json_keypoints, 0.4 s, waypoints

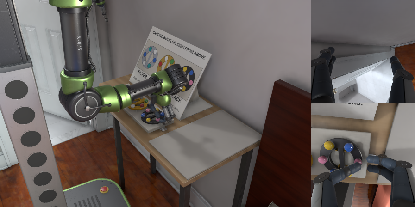R 360 -116 32, 0 1 -100, 29 -96 -1, 11, tips 0 -13 125, 12 16 131, -12 16 130. L 451 762 259, 42 63 -66, -16 -66 -73, 126, tips 0 75 145, 12 -74 147, -12 -74 147. Base. Camera -102 -991 749, 38 75 -54, 89 -45 -1
{"right": {"points": [359.7, -117.3, 151.7, 355.6, -101.1, 31.8, 364.7, -130.9, 31.5], "thumb": [0.0, -12.5, 124.6], "index": [11.5, 15.9, 131.0], "middle": [-11.5, 15.7, 130.5]}, "left": {"points": [400.7, 686.8, 338.4, 438.8, 713.3, 205.8, 462.3, 810.3, 312.5], "thumb": [0.0, 75.2, 145.4], "index": [11.5, -74.1, 146.5], "middle": [-11.5, -74.1, 146.5]}, "base": [0.0, 0.0, 0.000]}

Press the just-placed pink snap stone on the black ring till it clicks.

{"right": {"points": [358.9, -118.1, 160.5, 350.6, -91.1, 40.6, 367.0, -145.0, 40.5], "thumb": [0.0, -36.4, 135.2], "index": [11.5, 24.4, 130.4], "middle": [-11.5, 24.7, 130.5]}, "left": {"points": [401.7, 686.3, 338.7, 439.7, 713.0, 206.1, 463.3, 809.9, 312.9]}, "base": [0.2, -0.1, 0.000]}
